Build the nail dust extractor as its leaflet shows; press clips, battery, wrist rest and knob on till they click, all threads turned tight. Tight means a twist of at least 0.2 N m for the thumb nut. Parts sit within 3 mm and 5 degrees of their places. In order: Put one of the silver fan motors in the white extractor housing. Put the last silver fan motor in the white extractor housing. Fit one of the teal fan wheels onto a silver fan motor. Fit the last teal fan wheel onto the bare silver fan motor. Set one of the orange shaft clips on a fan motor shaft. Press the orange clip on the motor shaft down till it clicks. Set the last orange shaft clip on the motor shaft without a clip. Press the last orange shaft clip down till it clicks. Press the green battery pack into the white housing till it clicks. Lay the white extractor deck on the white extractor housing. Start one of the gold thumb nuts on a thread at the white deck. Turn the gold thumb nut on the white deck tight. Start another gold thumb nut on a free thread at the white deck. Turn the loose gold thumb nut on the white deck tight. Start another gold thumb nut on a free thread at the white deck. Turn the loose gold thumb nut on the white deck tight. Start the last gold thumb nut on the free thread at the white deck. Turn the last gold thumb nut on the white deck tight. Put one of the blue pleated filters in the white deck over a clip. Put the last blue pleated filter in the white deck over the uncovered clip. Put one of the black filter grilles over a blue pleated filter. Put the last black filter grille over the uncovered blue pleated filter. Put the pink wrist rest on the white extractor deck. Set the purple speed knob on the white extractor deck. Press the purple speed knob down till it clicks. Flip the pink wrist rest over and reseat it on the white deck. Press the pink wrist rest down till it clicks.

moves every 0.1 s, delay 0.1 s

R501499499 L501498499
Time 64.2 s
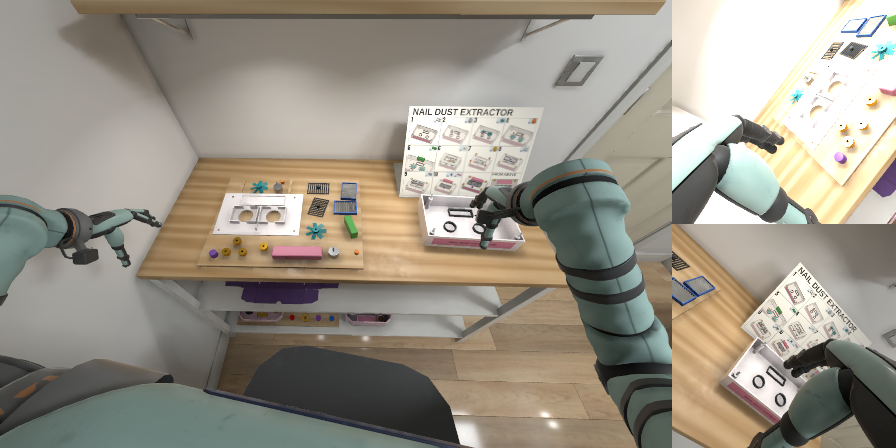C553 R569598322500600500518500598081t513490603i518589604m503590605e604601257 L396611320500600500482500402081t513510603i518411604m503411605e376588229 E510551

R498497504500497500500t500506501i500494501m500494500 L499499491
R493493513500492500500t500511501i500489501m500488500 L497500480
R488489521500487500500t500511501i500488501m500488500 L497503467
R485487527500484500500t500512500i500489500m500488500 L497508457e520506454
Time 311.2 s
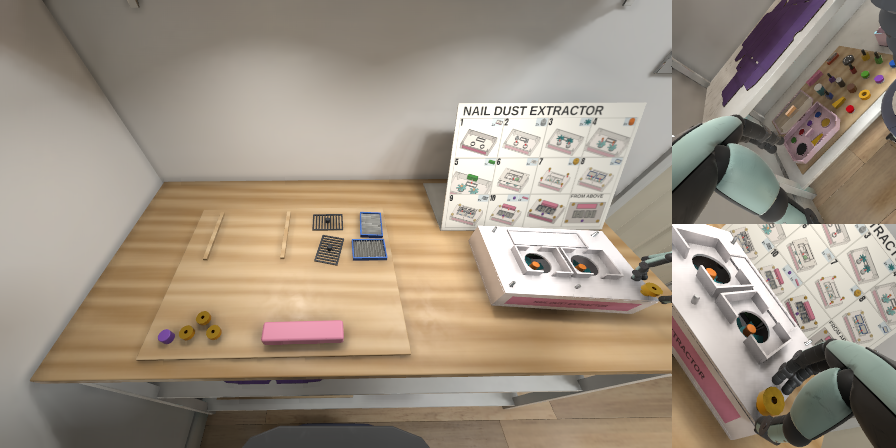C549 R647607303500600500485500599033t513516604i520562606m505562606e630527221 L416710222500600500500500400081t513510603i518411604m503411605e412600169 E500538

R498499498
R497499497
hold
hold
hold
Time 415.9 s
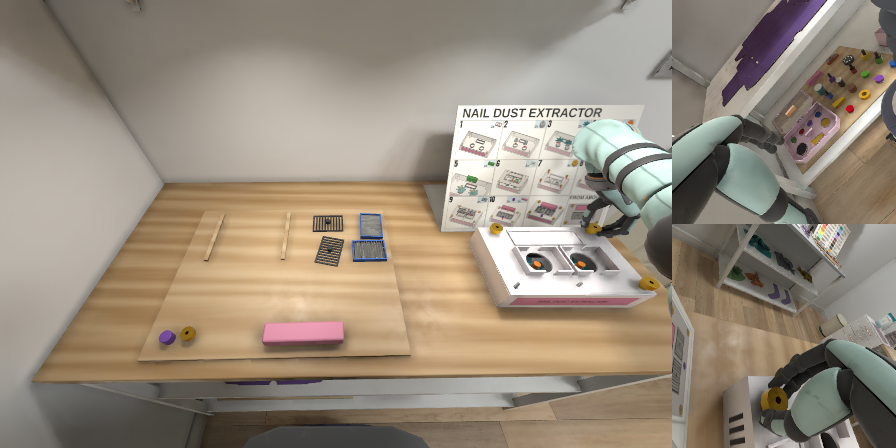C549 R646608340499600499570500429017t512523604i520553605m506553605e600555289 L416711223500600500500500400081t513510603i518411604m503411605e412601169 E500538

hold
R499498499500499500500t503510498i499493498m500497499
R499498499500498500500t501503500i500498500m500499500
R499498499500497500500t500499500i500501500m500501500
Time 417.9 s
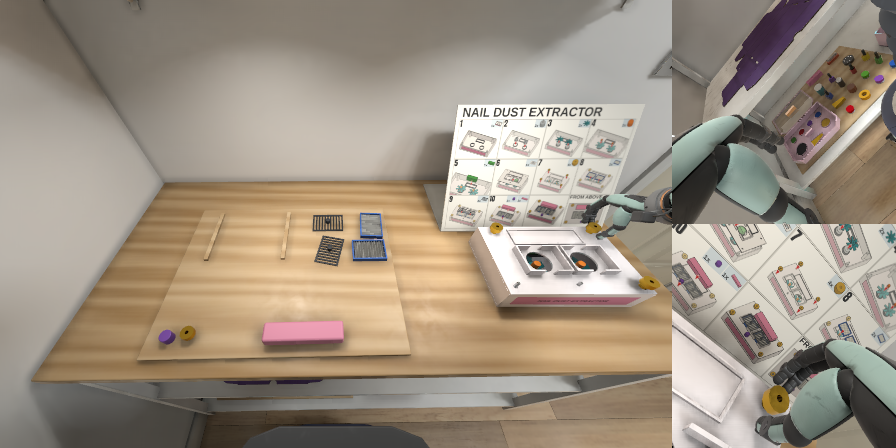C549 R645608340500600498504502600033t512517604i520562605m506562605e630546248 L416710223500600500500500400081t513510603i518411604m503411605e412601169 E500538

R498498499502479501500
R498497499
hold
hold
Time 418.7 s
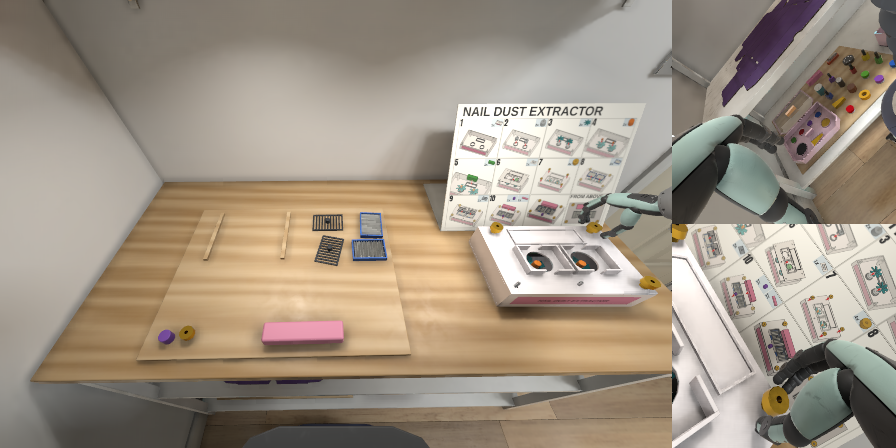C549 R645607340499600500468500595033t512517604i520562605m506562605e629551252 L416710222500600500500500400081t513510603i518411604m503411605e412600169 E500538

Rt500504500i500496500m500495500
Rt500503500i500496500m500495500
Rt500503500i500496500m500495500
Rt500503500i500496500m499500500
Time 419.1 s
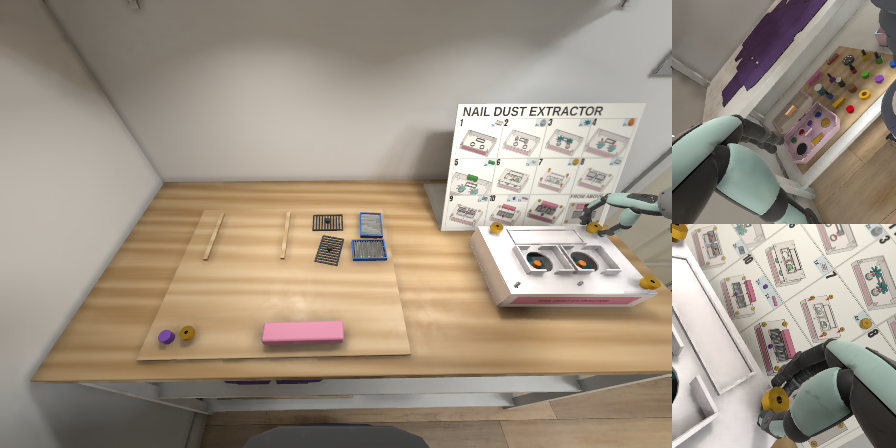C549 R645607340499600500468500595022t513522604i520558605m506556605e629551252 L416710222500600500500500400081t513510603i518411604m503411605e412600169 E500538

Rt500499500i500496500m500501499
Ri500496500
Rt500503499i500499500m500497499
Rt500508498i500498499m500494499
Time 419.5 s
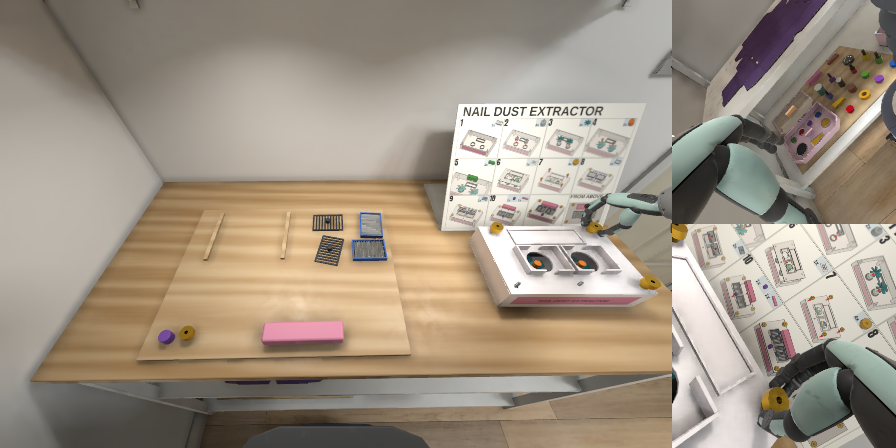C549 R645607340499600500468500595020t513523604i520554606m505556605e629551252 L416710222500600500500500400081t513510603i518411604m503411605e412600168 E500538

Rt500507499m500495499
R500498499500502500500t500507499i499497499
R500498499499519499500t501508498m500495498
R500498499499539499500
R499498498500547500500t500509498i499496499
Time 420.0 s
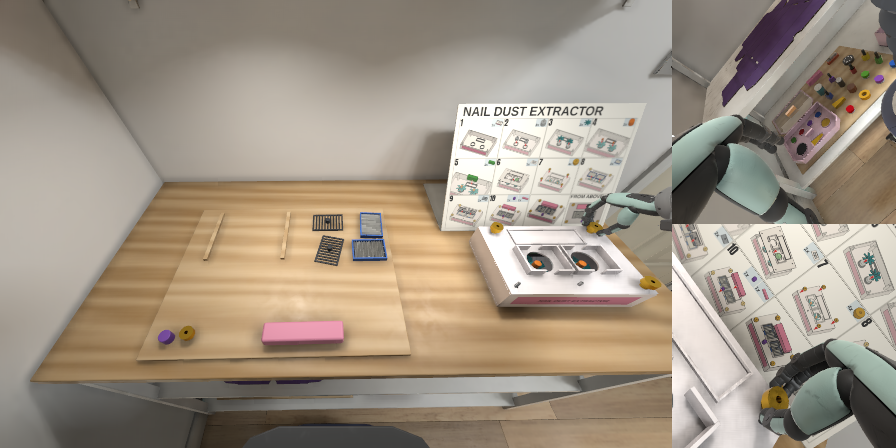C549 R645607340500600499488502599018t513524604i520554605m506555605e629549250 L416710222500600500500500400081t513510603i518411604m503411605e412600168 E500538

R499499498500547500500t500510497i499495498m499494498
R499499499500547500500t500511497i499494498m499492497
R499498499500549499500
R500498499500551499500t501510497
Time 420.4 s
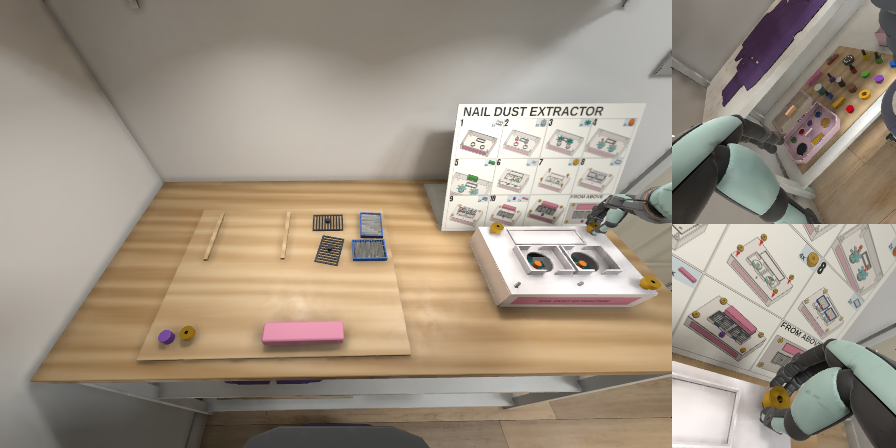C549 R645607340499600499557502582017t513525604i520554605m505556605e629542249 L416710222500600500500500400081t513510603i518411604m503411605e412600168 E500538

R500498499500552499500
R500498499499552499500
R500498499499551499500t500509498i499495499m500494498
R499498499499551499500t500511497i499494499m500493498
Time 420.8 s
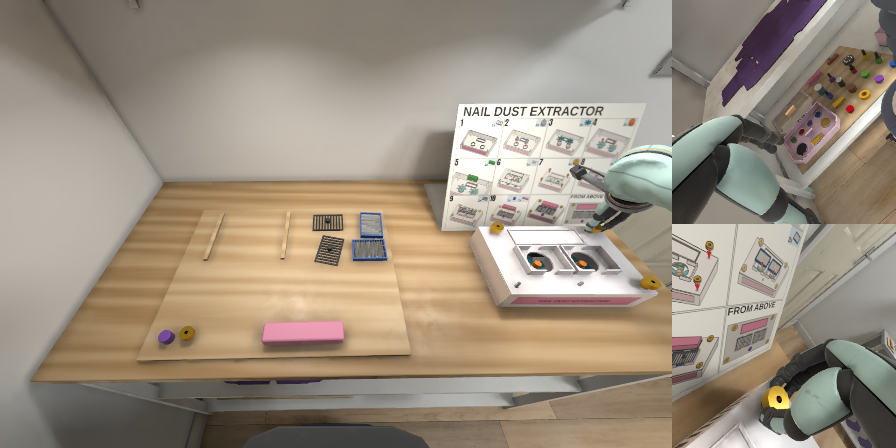C549 R645607340499600500598501519017t513524604i520554605m505554605e625546260 L416710222500600500500500400081t513510603i518411604m503411605e412600168 E500538

R499498499500551499500t500512497i499495499e469509543
R499498498500543499500
R499498498499534499500
R499498499499529500500
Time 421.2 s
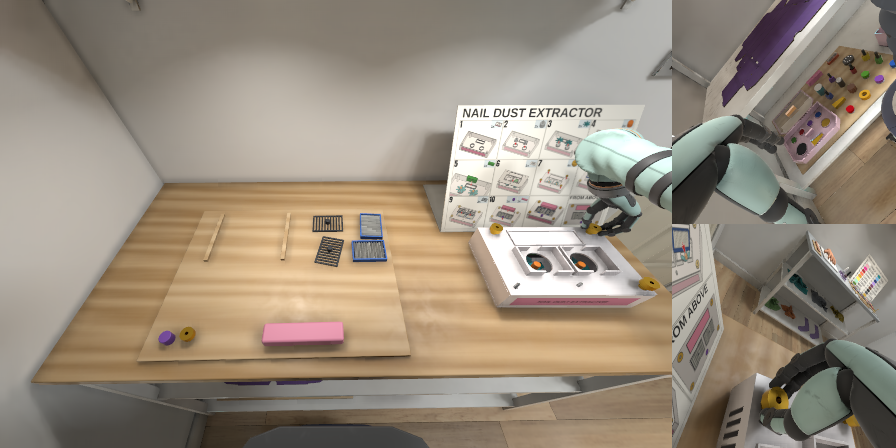C549 R645608340499600500587501452017t513524604i520553605m505554605e614551277 L416711222500600500500500400081t513510603i518411604m503411605e412601169 E500538

R499498499500525500500
R498498498500515499500
R498498498500505499500
hold
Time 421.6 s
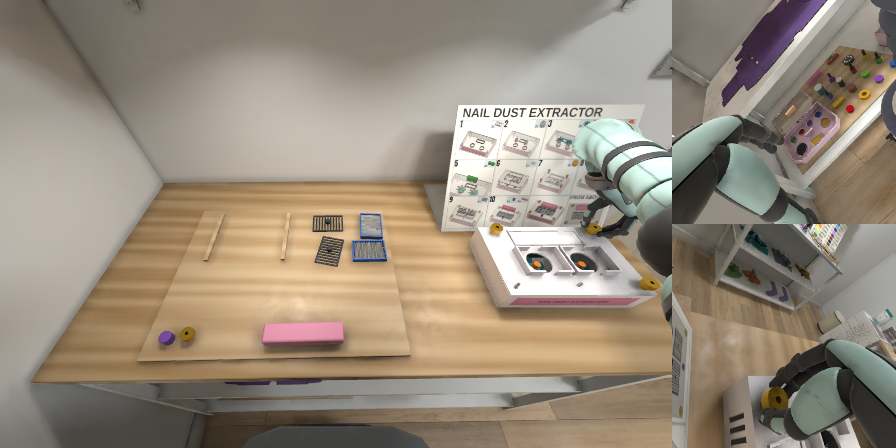C549 R645608340499600499569500428017t513524604i520554605m505554605e599555289 L416710222500600500500500400081t513510603i518411604m503411605e412601168 E500538

hold
Rt500509498i499496499m500495498
R499498499500498500500t500503499i500499499m500498499
R499498499500496500500t500499500i500501500m500501500
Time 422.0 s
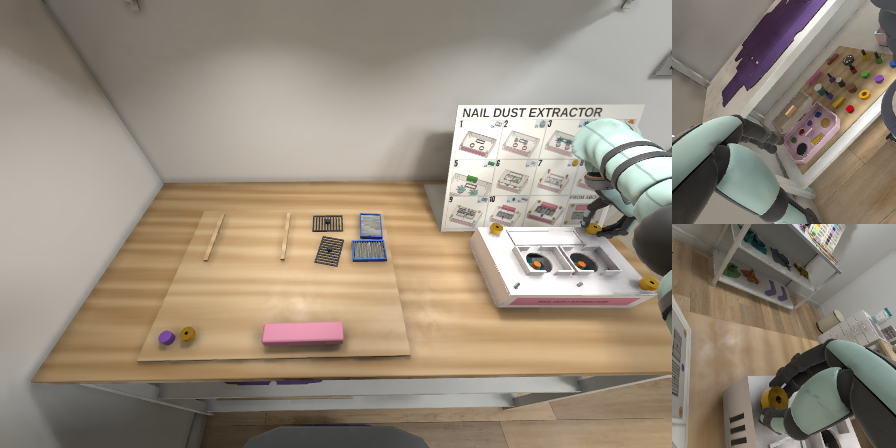C549 R645608340499600499569500428018t513524604i520554605m505554605e598555289 L416710222500600500500500400081t513510603i518411604m503411605e412601169 E500538

R499498499500492500500i500501500m500501500
R499499499501481500500t500498500i500502500m500502500
R499499498501469500500t500497500i500502500m500502500
R499498498500461501500t500494500i500506500m500505500
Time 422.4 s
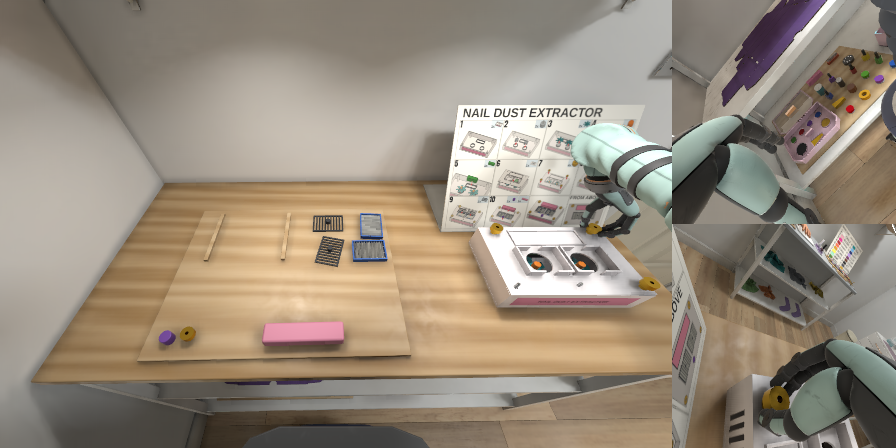C549 R645608340500600500583500444022t513522604i520556605m505557606e607553283 L416711222500600500500500400081t513510603i518411604m503411605e412601169 E500538

R500498498500453501500m500505500
R500498499501448501500
R499497499501447501500
R499497499501446501500e520485462
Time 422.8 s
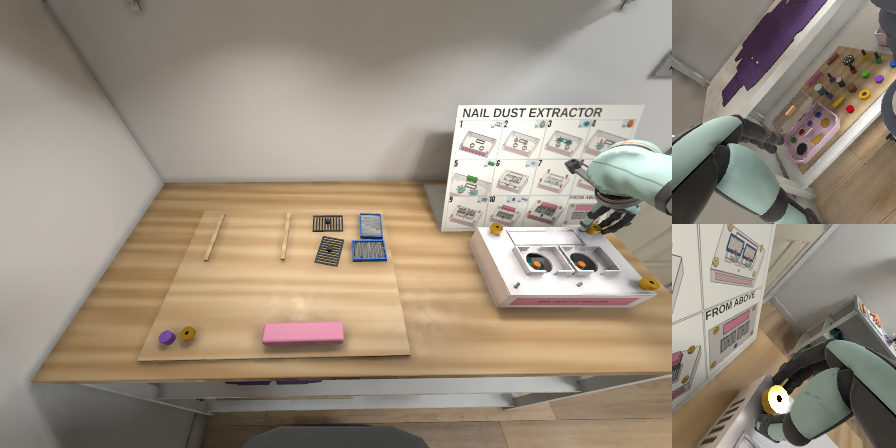C549 R645608340500600499599500512032t513517604i520561605m505562606e622549266 L416711223500600500500500400081t513510603i518411604m503411605e412601169 E500538

R500498500501445501500
R500498500500447501500
R500498499500450501500
R500498499501452501500
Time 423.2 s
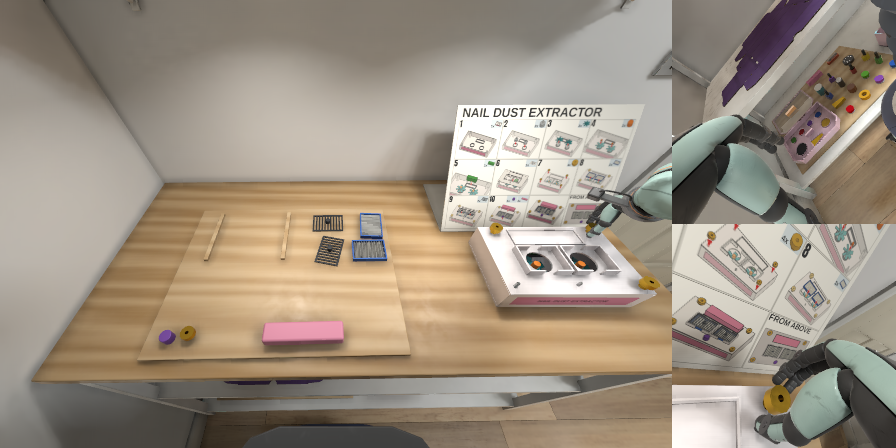C549 R645608340500600498560502580032t513517604i520562605m505562606e629543252 L416710223500600500500500400081t513510603i518411604m503411605e412601169 E500538

R501497500502453500500
R502496501502454500500
R501497501502466501500
R500498500502484501500
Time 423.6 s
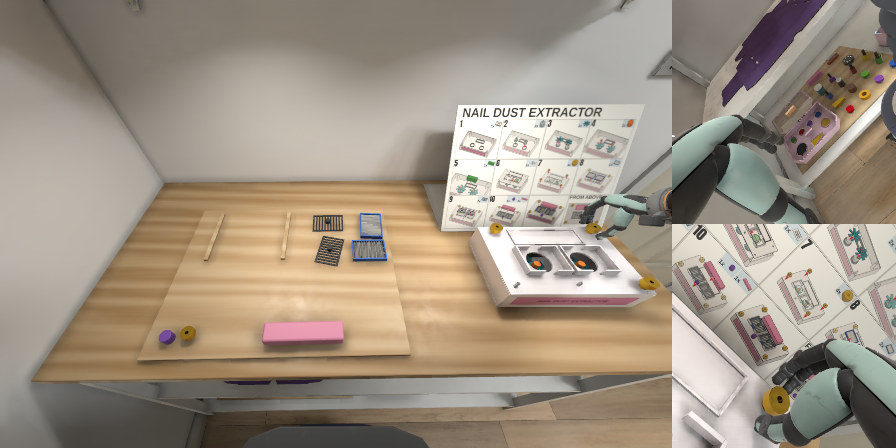C549 R645608340500600499496501600032t513517604i520562605m505562606e630546249 L416710223500600500500500400081t513510603i518411604m503411605e412601169 E500538

hold
hold
hold
hold
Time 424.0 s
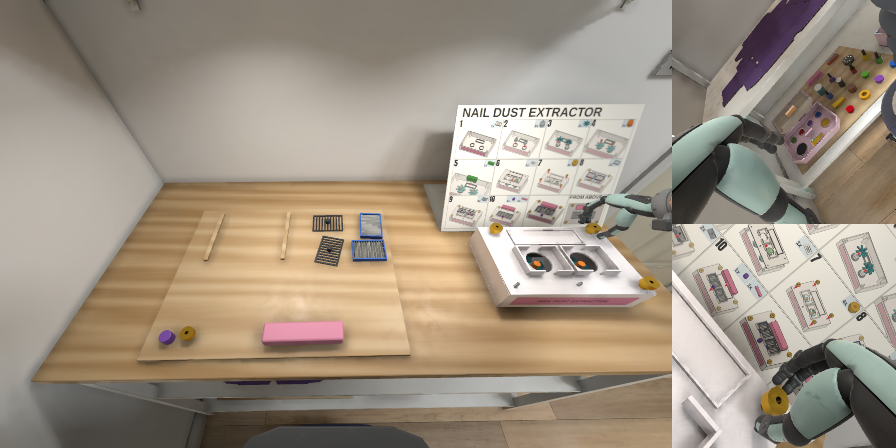C549 R645608340500600500488500599032t513517604i520562605m505562606e630548250 L416710223500600500500500400081t513510603i518411604m503411605e412601169 E500538

Rt500503500i500497500m500496500
Rt500505500i500495500m500494500
R499497499
Rt499504500i500495500m500494500
Rt499504500i500495500m500494500
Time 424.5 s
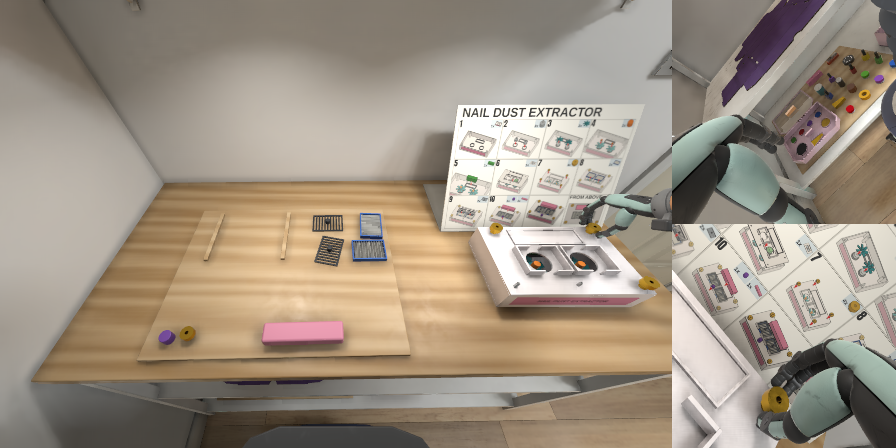C549 R645608340500600500488500599024t513521604i520558605m505557606e629548250 L416710223500600500500500400081t513510603i518411604m503411605e412601169 E500538

Ri500495500m500494500
Rt500499500i500495500m500499499
Rt500502500i500499500m500498499
Rt501507498i499498499m500495498
Rt501513496i499496498m500493497
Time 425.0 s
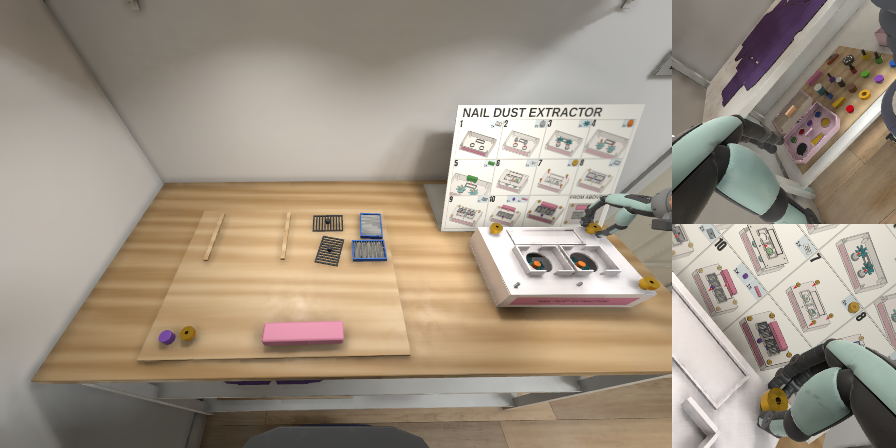C549 R645608340500600500488500599019t513521605i520553606m505554606e630548250 L416710223500600500500500400081t513510603i518411604m503411605e412601169 E500538

R500498498500504500500t501515496i499494498m500492497
R500498499499521499500
R499498499499539499500m500491497
R498499498500546500500
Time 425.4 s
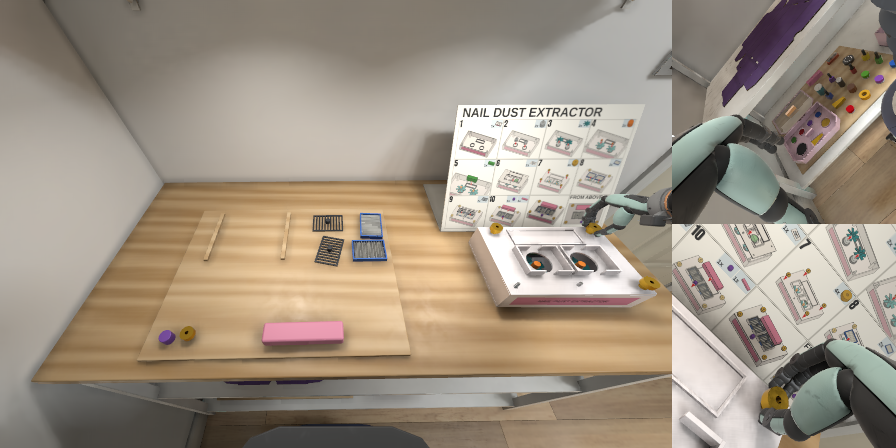C549 R645608340500600498510502599017t513524604i520553605m505554606e630546249 L416710223500600500500500400081t513510603i518411604m503411605e412601169 E500538

R498499499500548501500
R499499499500550500500
R499498499500552499500
R499498499500554499500
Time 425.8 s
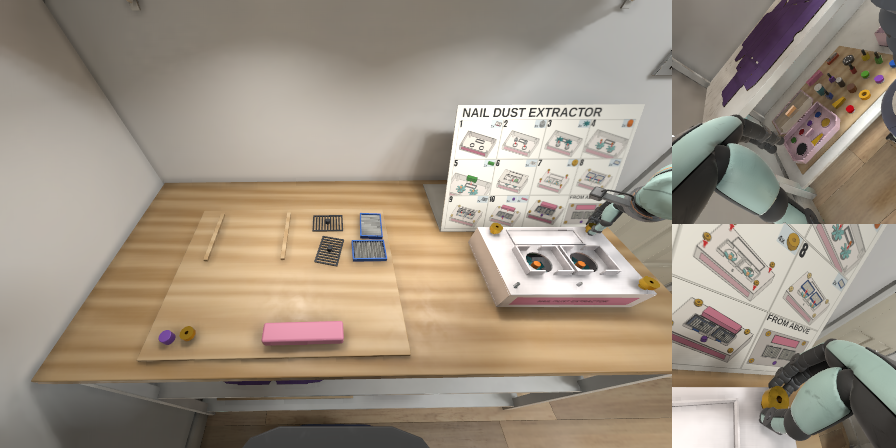C549 R645608340499600499574501567017t513524604i521553605m506554606e629543252 L416710223500600500500500400081t513510603i518411604m503411605e412601169 E500538

R499499499499554499500
R499499499499554500500
R499499499499554500500
R498499499499551500500
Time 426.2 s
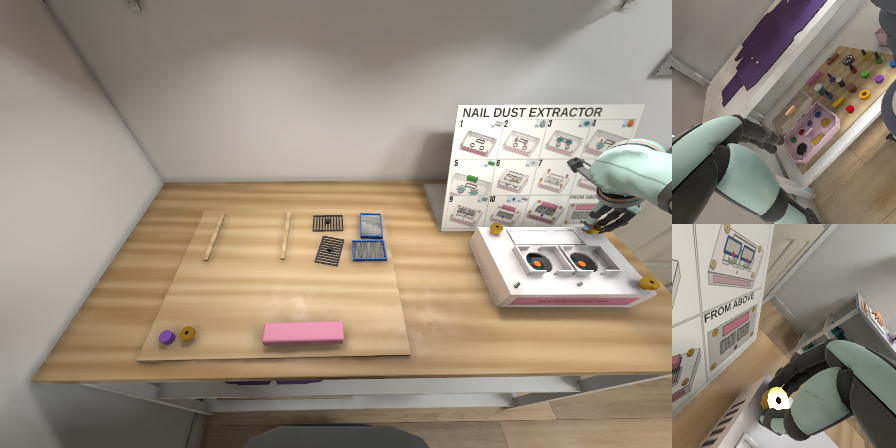C549 R646608340499600500600501492017t513523604i520552605m506553606e622548266 L416710223500600500500500400081t513510603i518411604m503411605e412601169 E500538

R498499499499545500500
R498499499499539500500
R498498499499524500500
R498498499499509500500
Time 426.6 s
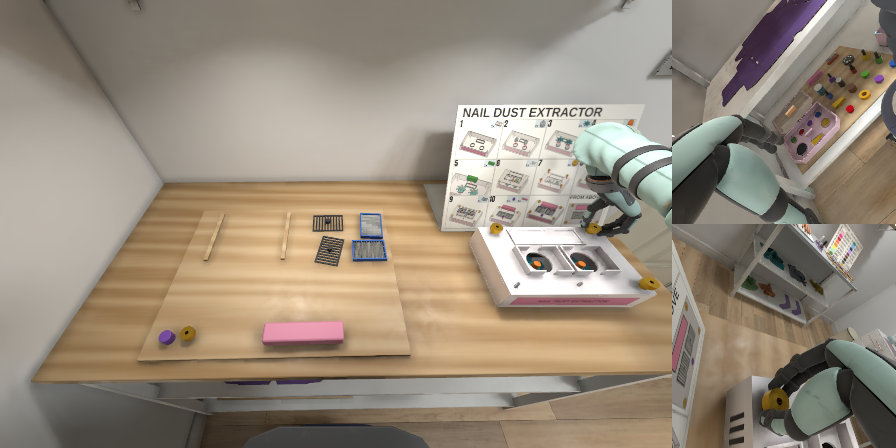C549 R646608340499600500576501435017t512523604i520552605m506554606e607553283 L416710223500600500500500400081t513510603i518411604m503411605e412601169 E500538

hold
Rt504514496m499491496
Rt503511497i499496499m499493497
R498499499t501504499i500499500m500497499
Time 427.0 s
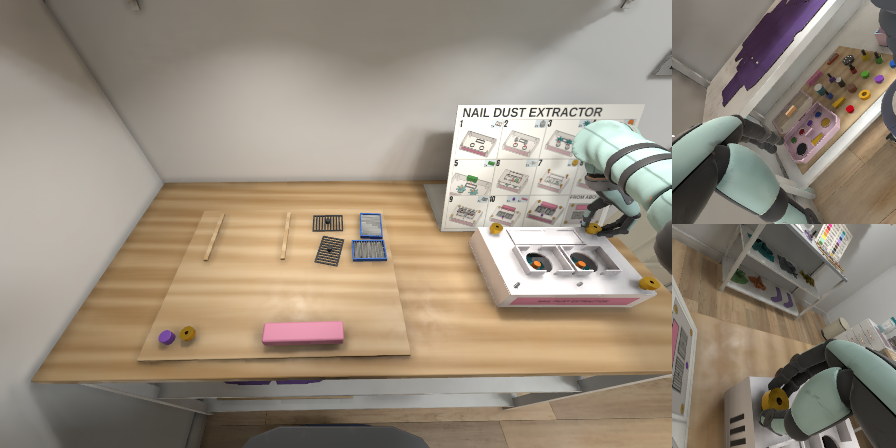C549 R646608340500600500573500432017t512523604i520552605m506554606e602555287 L416710223500600500500500400081t513510603i518411604m503411605e412601169 E500538

R498499499500498500500t499500500i500501500m501500500
R498498499500496500500t499499500m500501500
R499498499500494501500t499498500i500501500m500502500
R499499499501479501500t499497500i500502500m500502500
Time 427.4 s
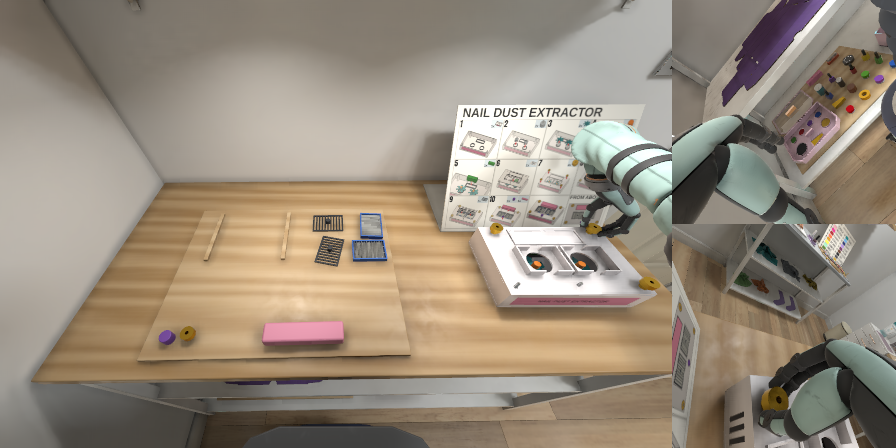C549 R645608340500600499576500435020t512522605i521554605m506556606e604554286 L416710223500600500500500400081t513510603i518411604m503411605e412601169 E500538

R499499499501461500500t500495500i500505500m500506500
R499498498500452500500t500495500i499508500m500508499
R499498498500449501500t501496500i499506500m500505499
R499498498501448501500t501498500
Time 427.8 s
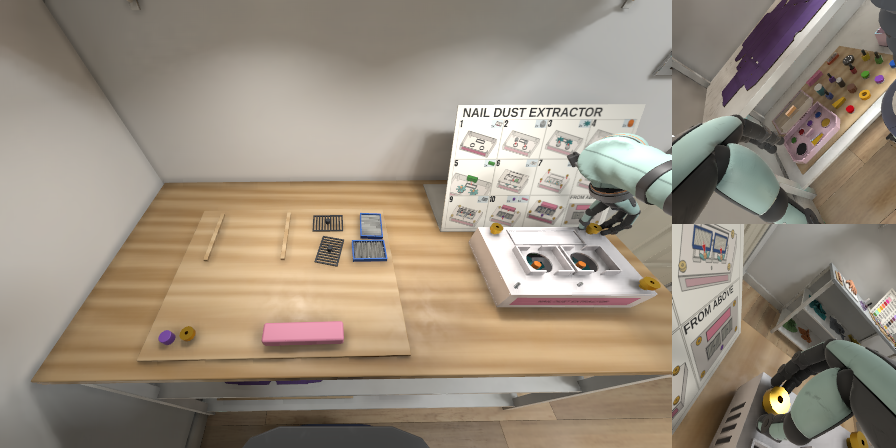C549 R645608340500600499599500488031t512518604i520560606m506562606e618551272 L416710223500600500500500400081t513510603i518411604m503411605e412601169 E500538

R500497499501448501500
R500497499500448501500m499499500e516486466
R500498499501448501500
R500498499501449501500
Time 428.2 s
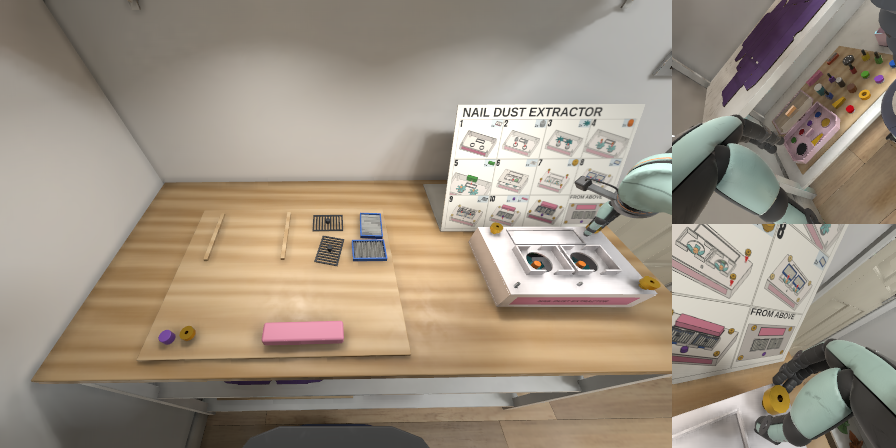C549 R645608340499600498579501561033t513516604i520562606m506563606e627545255 L416710223500600500500500400081t513510603i518411604m503411605e412601169 E500538

R500497499501451501500
R501498500501453500500
R502498500501454500500
R501497500501453501500
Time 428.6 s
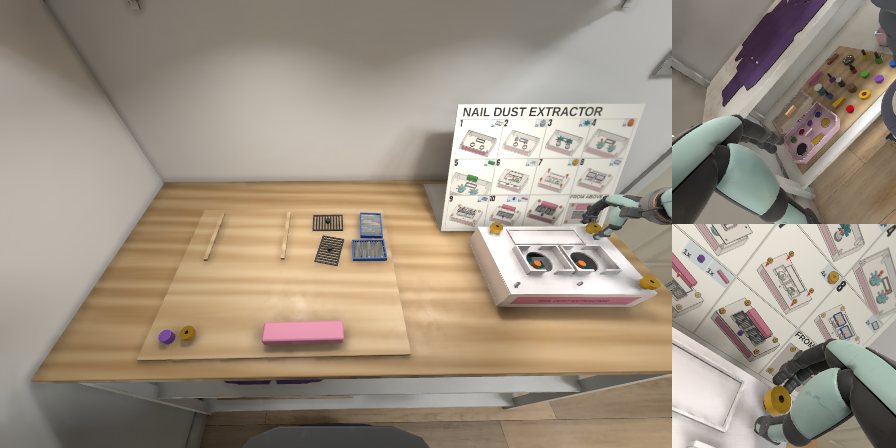C549 R645608340500600498517502599033t513516604i520562606m505562605e630544248 L416710223500600500500500400081t513510603i518411604m503411605e412601169 E500538

R500497500501450501500
R499498500502458500500
R498498500502478500500
hold
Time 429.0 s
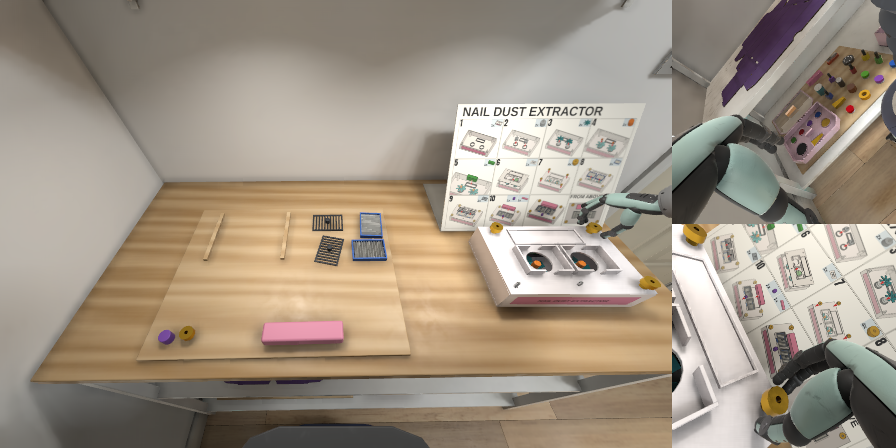C549 R645608340500600500455500589033t513516604i520562606m505562605e627554255 L416710222500600500500500400081t513510603i518411604m503411605e412601169 E500538

R499497498
hold
R499498499500500500500
Rt500502500i500497500m500497500
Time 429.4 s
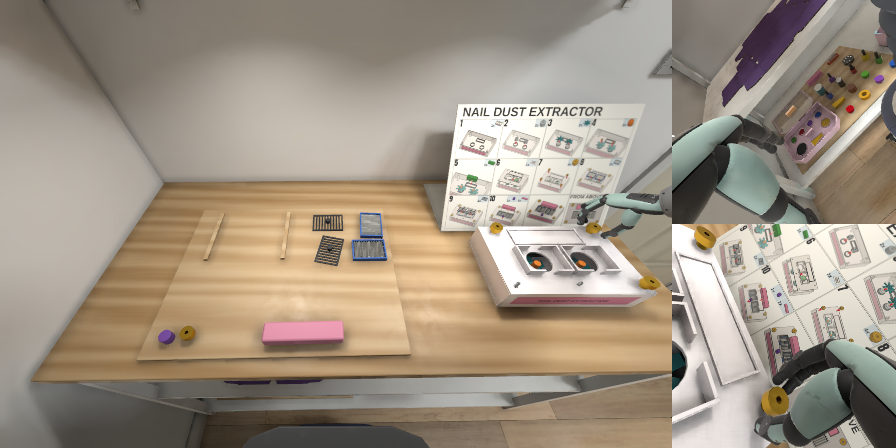C549 R645608340500600500454500589033t513516604i520562606m505562605e627555256 L416710223500600500500500400081t513510603i518411604m503411605e412601169 E500538

Rt500505500i500494500m500495500
Rt500505500m500495500
Rt500505500i500494500m500494500
Rt500504500i500494500m500494500
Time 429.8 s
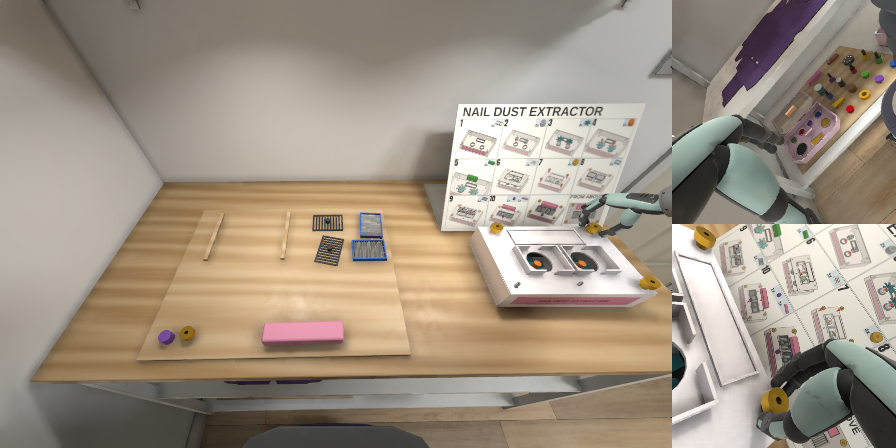C549 R645608340500600500453500589024t513520604i520557606m505557606e627555256 L416710223500600500500500400081t513510603i518411604m503411605e412601169 E500538

Rt500504500i500494500m500494500
Rt500499500i500499500m500497500
Rt501511497i499494498m500495497
Rt502523492i498489496m500490495
Rt504532486i498484493m499486492
R500498499500502500500
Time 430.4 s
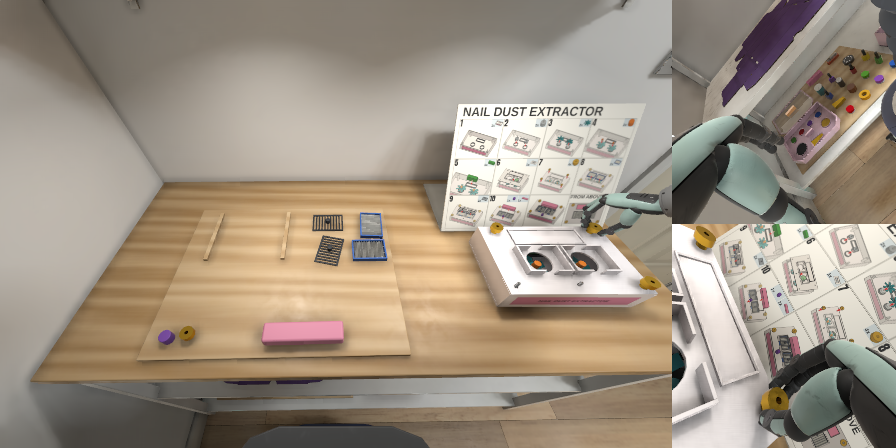C549 R645608340500600500454500589017t512523604i520553606m505552605e627555256 L416710222500600500500500400081t513510603i518411604m503411605e412600169 E500538

R500498499500519500500t504531486i497483493m500486493
R499497499499539499500t504530487m501487494
R499498498499547499500
R498498498500546500500
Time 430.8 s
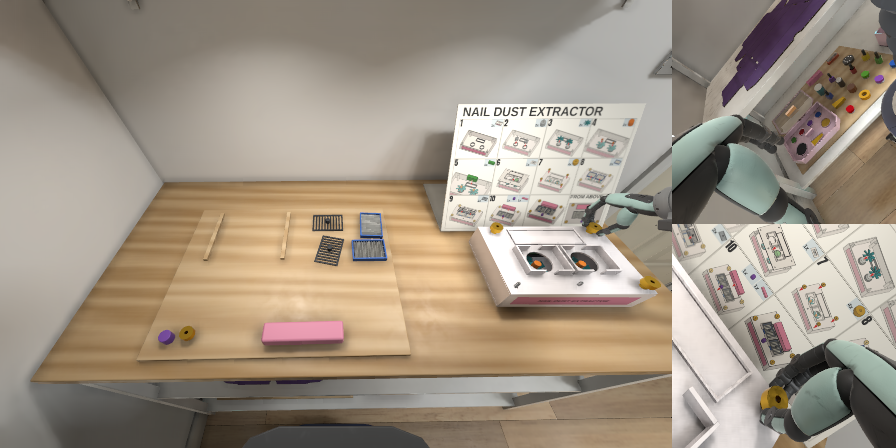C549 R645608340500600498491502600015t512524604i519553605m506552604e629550250 L416710223500600500500500400081t513510603i518411604m503411605e412600169 E500538

R497498498501546500500
R498498499500547500500e497490507
R498498499500549500500
R498498499500550499500
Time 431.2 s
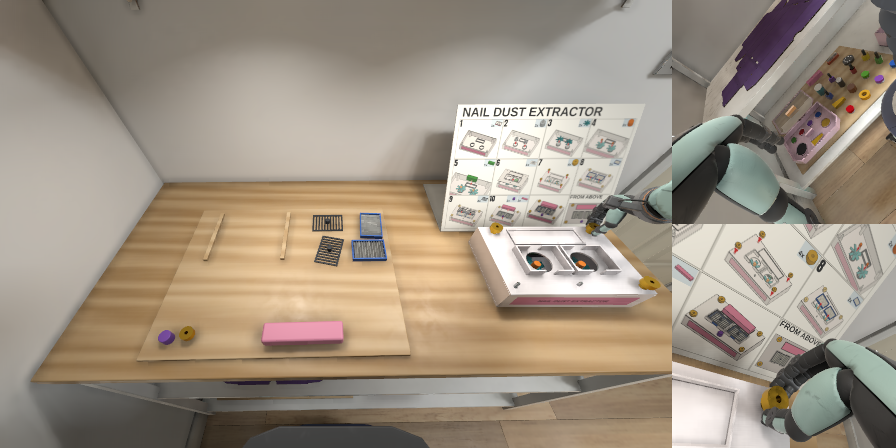C549 R645608340499600499557502582015t511525604i519553605m506552605e629543249 L416710223500600500500500400081t513510603i518411604m503411605e412601169 E500538

R498498499500551499500
R499498499500551499500
R499498499499538499500t509529487m498484493
R498497499499517499500
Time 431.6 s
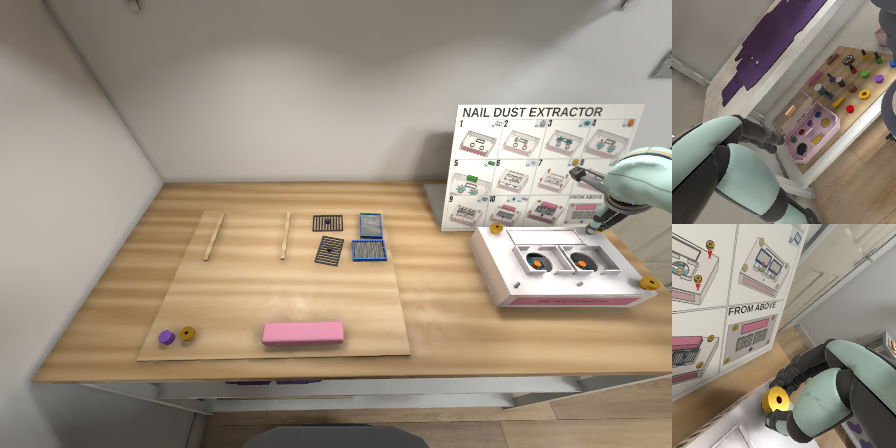C549 R645608340499600500597501522015t506525603i519552605m507553605e625546260 L416710222500600500500500400081t513510603i518411604m503411605e412601169 E500538

Rt514529487
hold
R499497498500500500500
Rt515530486
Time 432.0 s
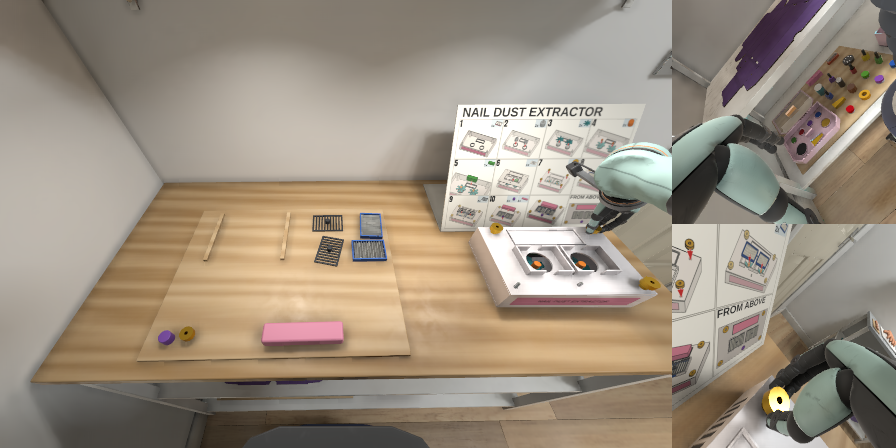C549 R645608340500600500599500515015t506525603i519552605m505553605e623547263 L416710222500600500500500400081t513510603i518411604m503411605e412601169 E500538

hold
hold
hold
R499498499500500500500t515530486
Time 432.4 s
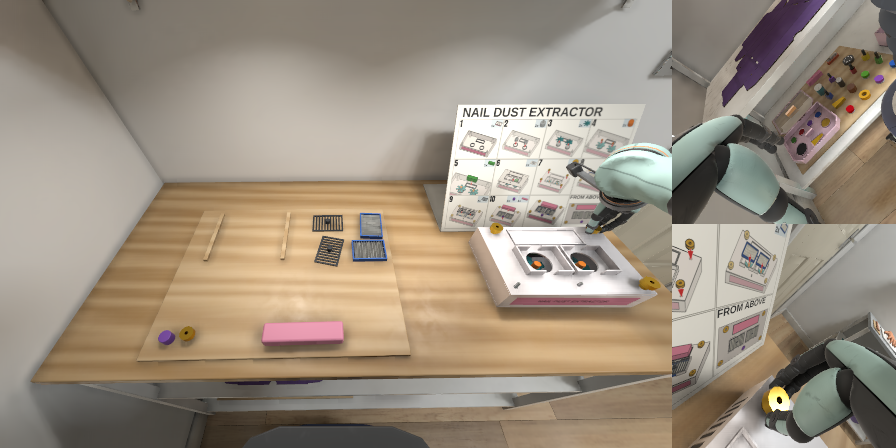C549 R645608340500600500599500515015t507525604i519552605m505553605e624547263 L416710222500600500500500400081t513510603i518411604m503411605e412601169 E500538

hold
Rt516531486
hold
Rt511521493i499489496m500489496
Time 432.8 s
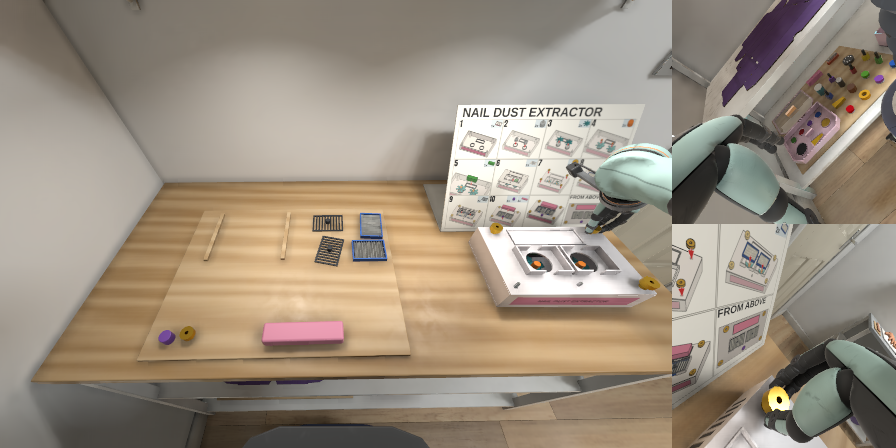C549 R645608340500600500599500516015t508525604i519552605m505553605e624547263 L416710223500600500500500400081t513510603i518411604m503411605e412601169 E500538

R499498499500502500500t502505499i500497499m500497499
R498498499t500499500i500501500m500501500
Rt500499500i499502500m500501500
Rt500498500i499502500m500501500
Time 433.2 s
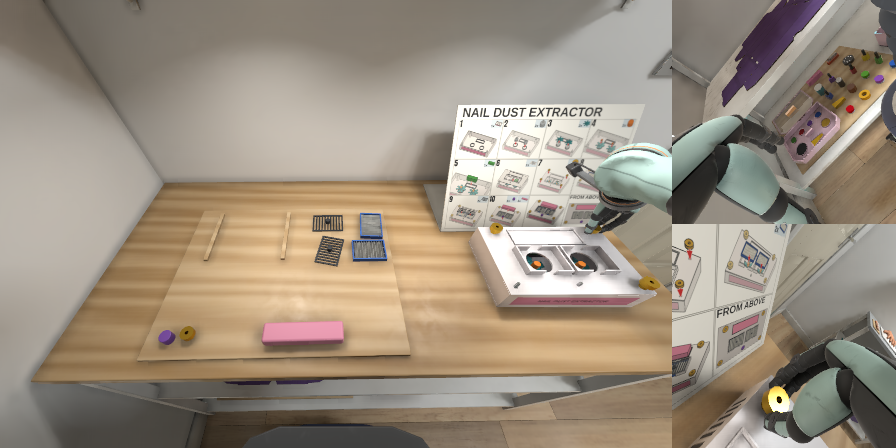C549 R645608340500600500599500515019t507523604i520554605m505555606e623547263 L416710223500600500500500400081t513510603i518411604m503411605e412601169 E500538

Rt501498500i499502500m500502500
Rt502493500i500506500m500506500
Rt504490500i500512499m500512499
Rt504492500m500509499
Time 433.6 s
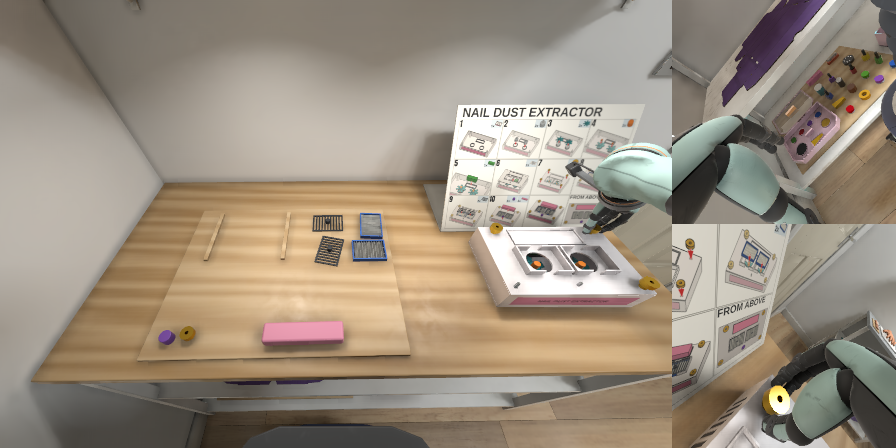C549 R645608340500600500599500515027t508519604i519558605m505559606e624547263 L416710223500600500500500400081t513510603i518411604m503411605e412601169 E500538

Ri501506500
Rt502499500i501501500m500501500
hold
Ri500499500
Rm500499500
R500497499
hold
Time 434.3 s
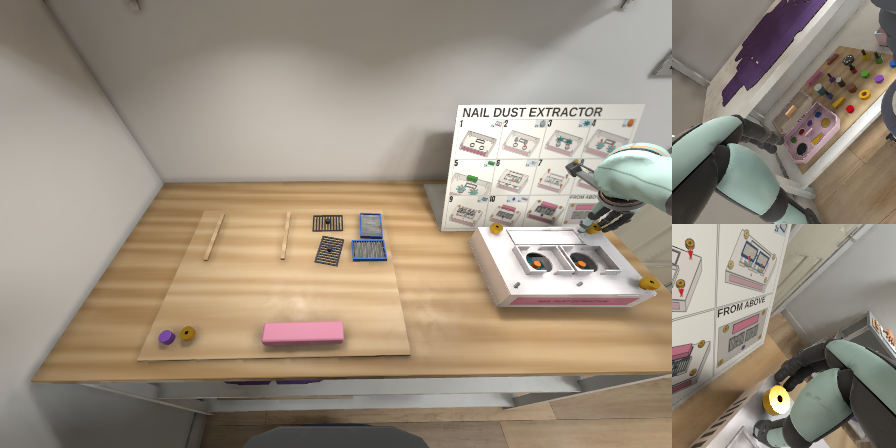C549 R645608340500600500599500514040t512513604i520566605m505566605e623547263 L416710223500600500500500400081t513510603i518411604m503411605e412601169 E500538

R499495499
R499490499
R499485499
R499481499
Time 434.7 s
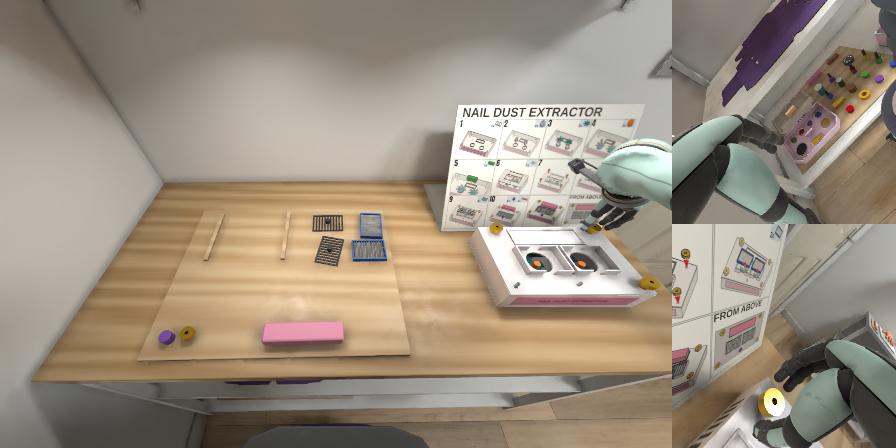C549 R645605340500600500599500514040t512513604i520566605m505566605e624547263 L416710223500600500500500400081t513510603i518411604m503411605e412601169 E500538

R499481499
R500488499
hold
hold
